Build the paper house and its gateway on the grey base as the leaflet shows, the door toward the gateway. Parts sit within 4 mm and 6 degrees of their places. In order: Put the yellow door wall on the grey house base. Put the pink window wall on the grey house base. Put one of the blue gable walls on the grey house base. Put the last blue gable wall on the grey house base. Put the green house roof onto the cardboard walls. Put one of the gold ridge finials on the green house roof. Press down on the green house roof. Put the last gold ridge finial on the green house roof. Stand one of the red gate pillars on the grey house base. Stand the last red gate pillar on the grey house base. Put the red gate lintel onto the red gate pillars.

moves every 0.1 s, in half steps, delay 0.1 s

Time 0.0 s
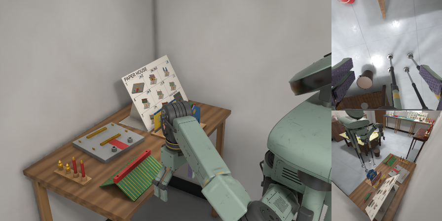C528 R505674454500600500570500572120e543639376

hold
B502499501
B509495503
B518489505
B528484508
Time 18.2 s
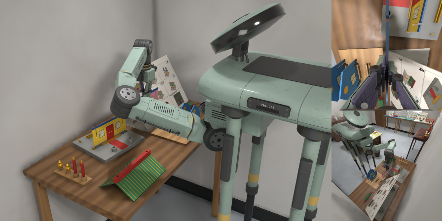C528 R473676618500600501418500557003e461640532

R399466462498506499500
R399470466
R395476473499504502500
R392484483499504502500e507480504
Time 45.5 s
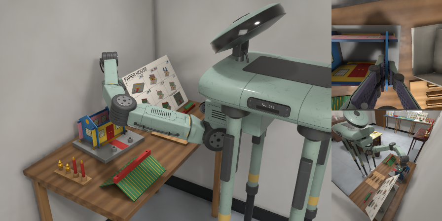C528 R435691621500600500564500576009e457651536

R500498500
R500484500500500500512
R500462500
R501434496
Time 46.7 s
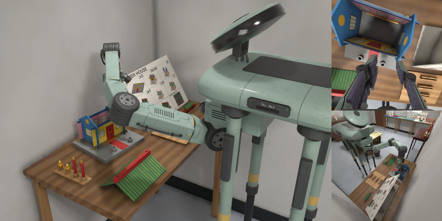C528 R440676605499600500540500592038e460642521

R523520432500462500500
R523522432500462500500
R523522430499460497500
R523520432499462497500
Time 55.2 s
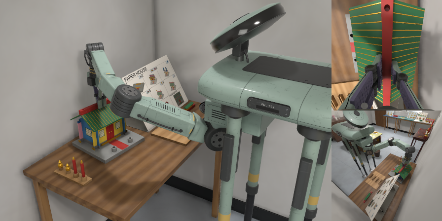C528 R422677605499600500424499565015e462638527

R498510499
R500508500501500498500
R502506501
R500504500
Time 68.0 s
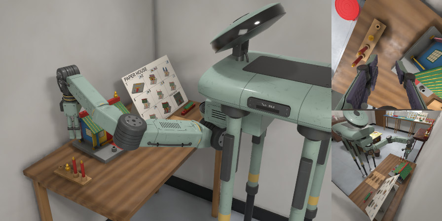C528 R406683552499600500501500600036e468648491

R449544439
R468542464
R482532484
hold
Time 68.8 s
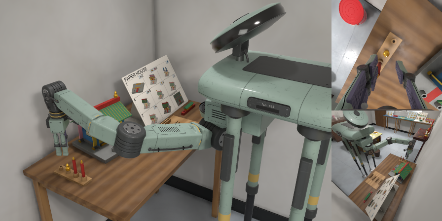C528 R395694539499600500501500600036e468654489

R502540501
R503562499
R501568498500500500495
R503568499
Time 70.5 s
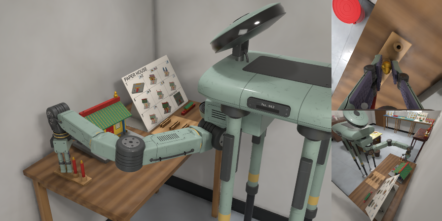C528 R396716539499600500501500600018e468665485

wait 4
R500484500
R500464500
R500444500
R500430500
R500412500
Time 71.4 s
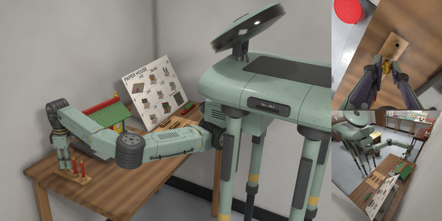C528 R396710539499600500501500600018e468662486

R502400507
R509404530
R515420558
R523434577
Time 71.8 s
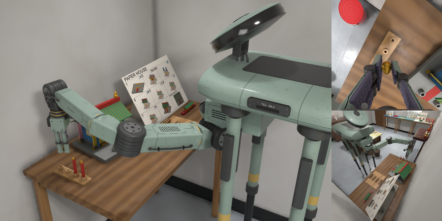C528 R396693540499600500501500600018e468652490

R528440587
R531446590
R530450592
R525452590
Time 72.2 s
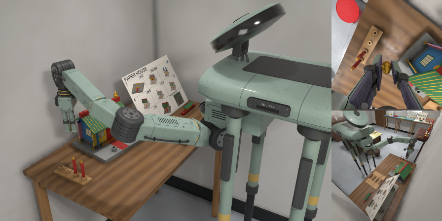C528 R402678558499600500501500600018e465645500

R522450594
R514456591
R508466589
R502492564
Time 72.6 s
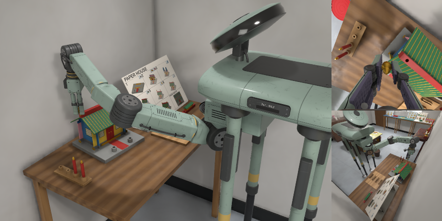C528 R406668577500600500501500600018e463639515

R499514540
R497518516
hold
hold
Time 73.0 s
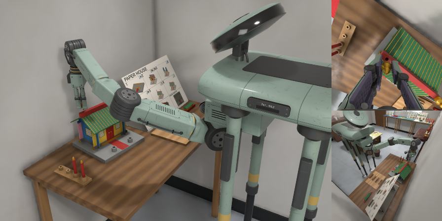C528 R406668587500600500501500600018e462639523

hold
R500502500
R497504501
R496506501
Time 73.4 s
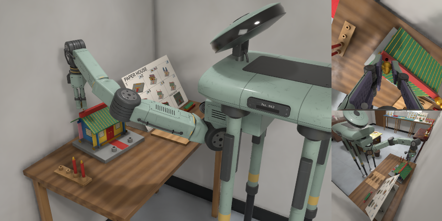C528 R406668587499600500501500600018e462639522

R496508501
R498508499
R500510500
R500510500
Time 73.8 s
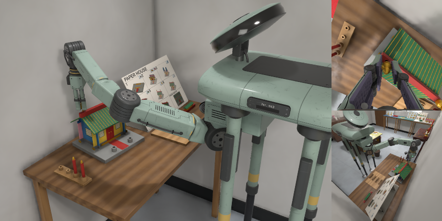C528 R406670587499600500501500600018e461640523

R500510500
R500508500
R500510500
R500510500
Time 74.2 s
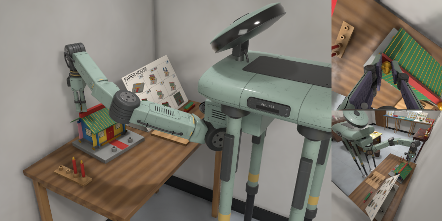C528 R406672587499600500501500600018e461641522

R500510500
R500508500
hold
R500500500
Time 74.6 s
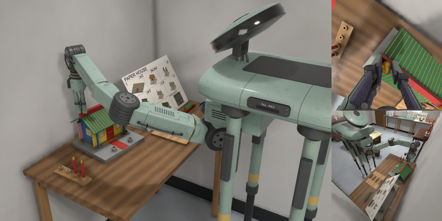C528 R406674587499600500501500600018e461642521

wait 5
R500500500500500500513
hold
hold
hold
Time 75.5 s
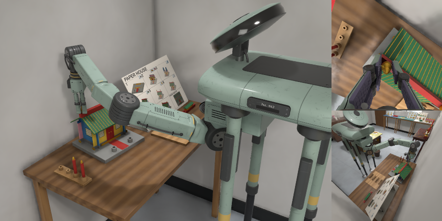C528 R406674587499600500501500600020e461642521

R500500500501500498505
R500486500
R500462500500500500500
R501440490
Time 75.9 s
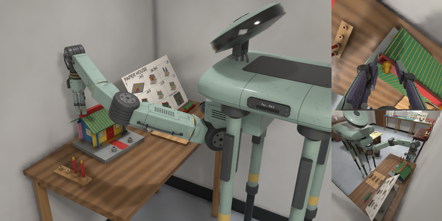C528 R406673587500600500501500600035e461641522

R501428473500504500494
R499454445500506500500
R497498419500508500500
R498536404500508500500
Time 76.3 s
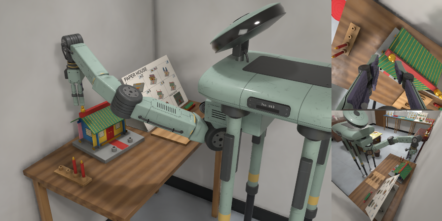C528 R406661583500600500502500600032e463636521

R499548403500508500500
R500550405498508499500
R500552405499510497500
R499554407501510498500
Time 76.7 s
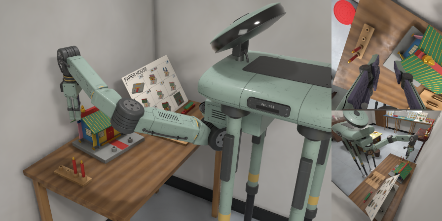C528 R405669562499600500509500600029e466641502

R497554406500508500500e531518426
R499554413500508500500e534506435
R500558418498508499500e532514441
R500556437501506498500
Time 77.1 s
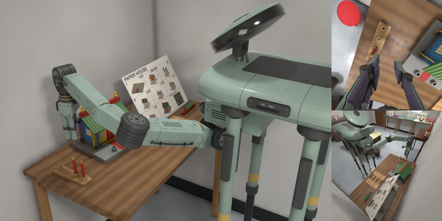C528 R405681543500600500515500599029e472645487

R499548460
R499530483
R500514494
hold
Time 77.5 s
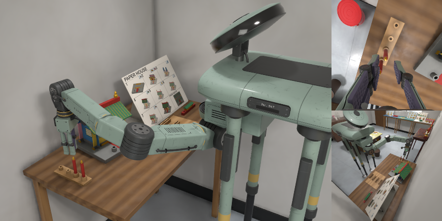C528 R405690533500600501518499598029e475650480

hold
R500504500
R500522500
R501546498500500500494
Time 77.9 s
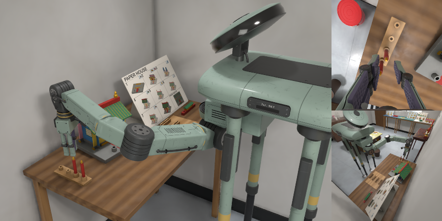C528 R405692533500600500518500598029e475650480

R501558498
R500560500
R499554502
R500544500
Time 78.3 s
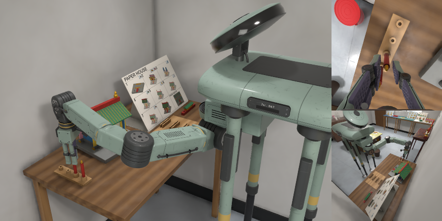C528 R405703533500600500518500598023e475655478

R500524500
hold
hold
R500498500500500500485
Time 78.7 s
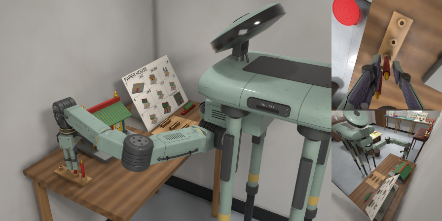C528 R405708533500600500518500598023e475659477

hold
R500500500
hold
hold
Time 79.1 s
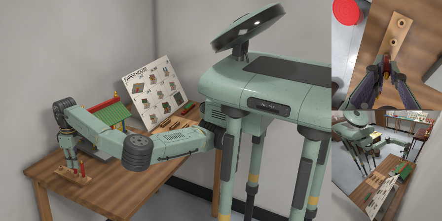C528 R405708533500600500518500598011e475658477

hold
R500500500498500499497
hold
hold
hold
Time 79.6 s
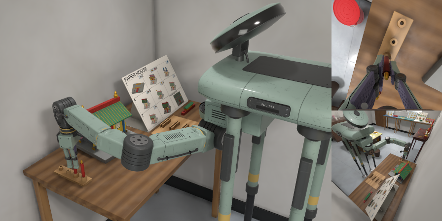C528 R405708533501600500518500598011e475658477

hold
R500482500
R500464500
R500446500
R503440503
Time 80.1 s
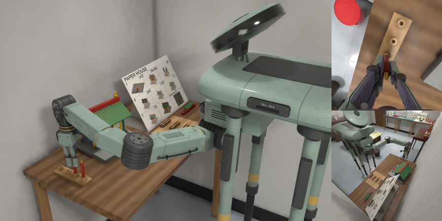C528 R405704533501600500518500598011e475657477

R516436520
R534440543
R554462566
R564486580
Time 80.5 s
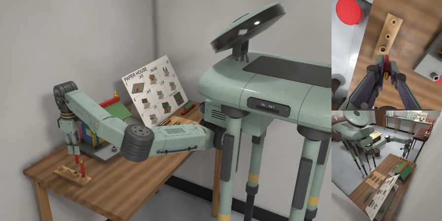C528 R409692537500600500518500598011e475650480

R570500587
R571504589
R571504589
R571504589
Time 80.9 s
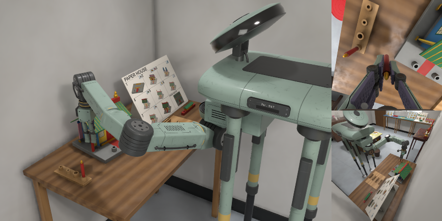C528 R423690554500600499518501598011e474647483

R571506589
R571506589e482482540
R570506587502500501500
R570506587
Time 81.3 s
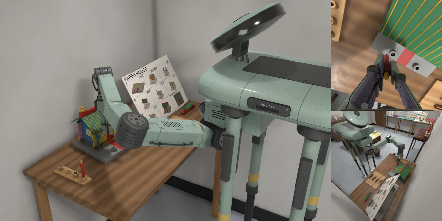C528 R438691573500600499518501598011e470645490

R570512587
R562520580
R545530555
R522534528
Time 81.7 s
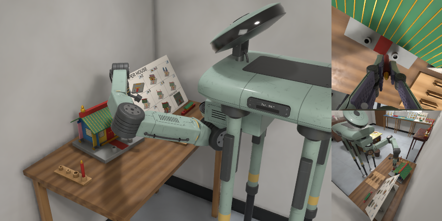C528 R452694590499600499518501598011e465642502

R508526509
hold
R500500500
hold
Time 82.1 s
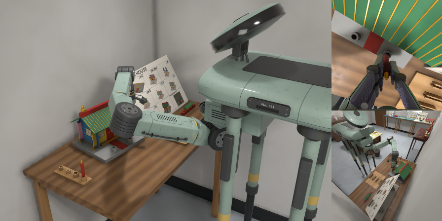C528 R455698594500600500518500598011e464644504

R500500500
hold
R500502500
R499502504
R499506504
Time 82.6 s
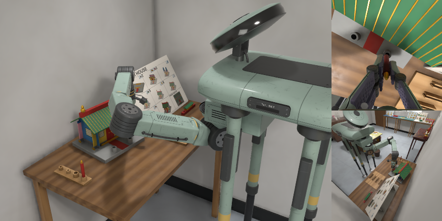C528 R455698594500600500518500598011e464644504

R499508504
R500510500
R500510500
R500510500
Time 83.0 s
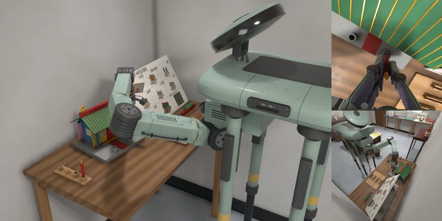C528 R455700594500600500518500598011e463645505

R500510500
R500512500
R500512500
R500510500
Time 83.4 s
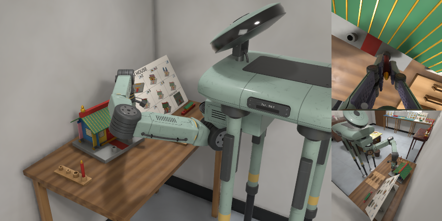C528 R455703594500600500518500598011e463646505

R500510500
R500510500
R500510500
R500508500
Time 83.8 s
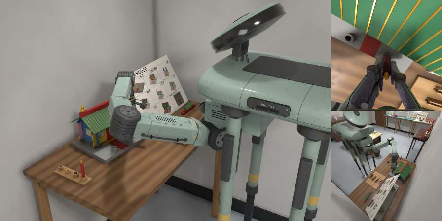C528 R455704594500600500518500598011e463647505

hold
hold
R500502500500500500513
hold
